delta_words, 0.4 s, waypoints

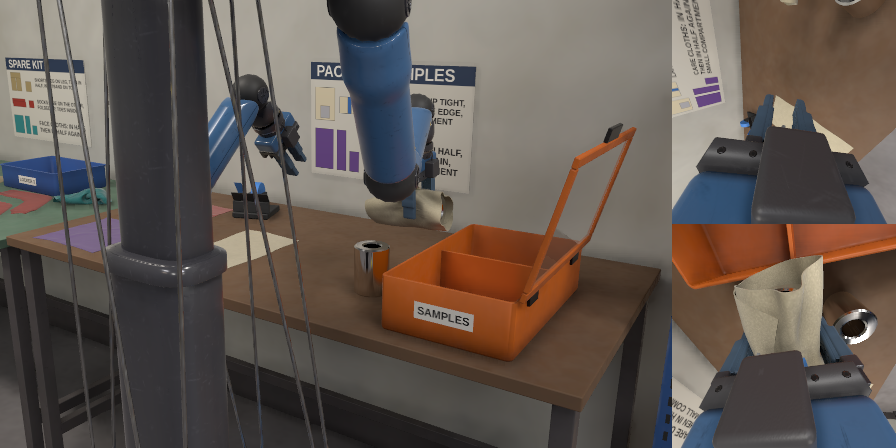R 193 378 1512, 7 99 10, -55 12 -83, 82. L -91 277 1506, 37 74 56, -41 67 -62, 30. Base. Camera 560, 0 27 96, 100 0 0

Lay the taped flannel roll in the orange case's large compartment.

R left 1 up 4 tipaway 0 close 10 L near 1 B494485500
